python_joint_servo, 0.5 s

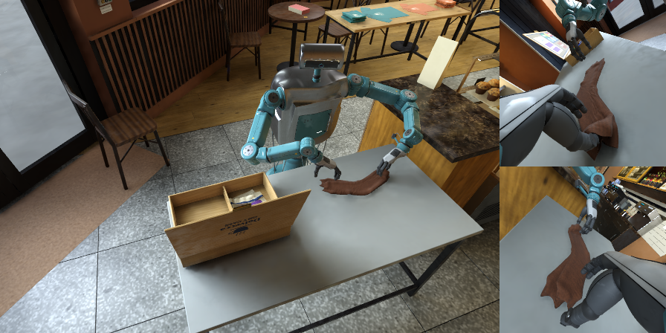R joints 63 38 -49 117 67 -75 -1, 485 -87 81, 1 4 -100, 45 89 4, 80, tips 15 -1 125, 21 94 125, 4 94 126. L joints 78 62 -74 98 111 -51 -51, 526 228 46, 5 -15 -99, -30 94 -16, 45, tips 15 -17 124, 21 -77 125, 4 -77 125. Torso joints 199. Base. Camera 1339 -750 1162, -68 21 -70, 31 95 -2
right.servo_j([1.095, 0.672, -0.853, 2.042, 1.177, -1.302, -0.012])
right.gripper.move(0.080)
right.move_thumb(0.015, -0.001, 0.125)
right.move_index(0.021, 0.094, 0.125)
right.move_middle(0.004, 0.094, 0.126)
left.servo_j([1.357, 1.084, -1.288, 1.711, 1.944, -0.888, -0.888])
left.gripper.move(0.045)
left.move_thumb(0.015, -0.017, 0.124)
left.move_index(0.021, -0.077, 0.125)
left.move_middle(0.004, -0.077, 0.125)
torso.move(0.199)
base.move(0.000, 0.000, 0.000)

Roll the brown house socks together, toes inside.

right.servo_j([1.016, 0.631, -0.910, 1.981, 1.075, -1.213, -0.049])
right.move_thumb(0.016, 0.000, 0.125)
right.move_middle(0.004, 0.095, 0.126)
left.servo_j([1.381, 1.149, -1.249, 1.804, 1.951, -0.874, -0.791])
